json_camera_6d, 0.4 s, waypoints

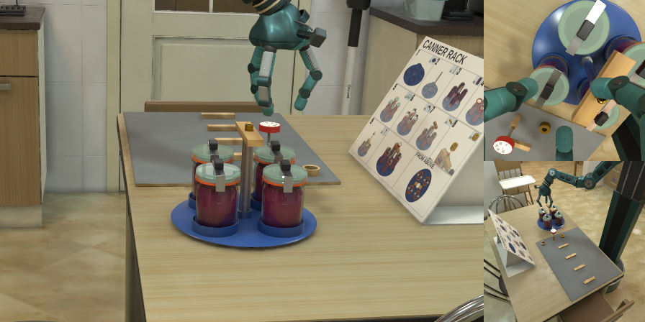R 57 -98 1328, -3 95 31, -99 1 -13, 58, tips 0 -38 153, 32 19 153, -32 19 153. Base. Camera 509, 5 -95 -30
{"arm": {"position": [0.057, -0.098, 1.328], "rotation": [0.121, 0.310, -0.943, -0.992, 0.005, -0.126], "gripper": 0.058, "thumb": [0.000, -0.038, 0.153], "index": [0.032, 0.019, 0.153], "middle": [-0.032, 0.019, 0.153]}, "base": [0.000, 0.000, 0.000]}

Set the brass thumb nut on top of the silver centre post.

{"arm": {"position": [0.059, -0.097, 1.329], "rotation": [0.122, 0.309, -0.943, -0.992, 0.003, -0.127], "gripper": 0.059, "thumb": [0.000, -0.038, 0.154], "index": [0.032, 0.019, 0.153], "middle": [-0.032, 0.019, 0.153]}, "base": [0.025, 0.000, 0.001]}
